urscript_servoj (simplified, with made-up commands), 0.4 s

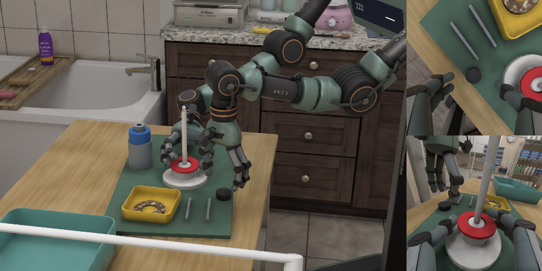R joints 35 -7 38 79 -61 -25, 652 48 57, 35 91 -22, 93 -31 19, 57, tips 0 -37 146, 12 30 146, -12 45 147. L joints 38 -9 67 -8 -105 120, 602 162 63, 0 1 -100, 44 -90 -1, 72, tips 0 45 145, 12 -43 147, -12 -45 147. Torso joints 746. Base. Camera 1071 1344 757, -30 -85 -42, -94 34 0
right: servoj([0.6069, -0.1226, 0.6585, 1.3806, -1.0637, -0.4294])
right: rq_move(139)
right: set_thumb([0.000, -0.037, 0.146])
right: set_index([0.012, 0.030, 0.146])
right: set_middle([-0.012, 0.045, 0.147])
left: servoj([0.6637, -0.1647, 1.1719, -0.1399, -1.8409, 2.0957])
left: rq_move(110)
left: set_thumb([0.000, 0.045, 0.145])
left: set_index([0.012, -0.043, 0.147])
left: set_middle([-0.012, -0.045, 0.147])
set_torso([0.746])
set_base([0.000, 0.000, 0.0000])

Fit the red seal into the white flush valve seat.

right: servoj([0.6192, -0.1212, 0.6242, 1.3923, -1.0589, -0.4517])
right: rq_move(169)
right: set_thumb([0.000, -0.032, 0.145])
right: set_middle([-0.012, 0.038, 0.146])
left: servoj([0.6660, -0.1644, 1.1671, -0.1393, -1.8391, 2.0963])
left: set_index([0.012, -0.044, 0.147])
set_base([0.000, 0.000, -0.0002])
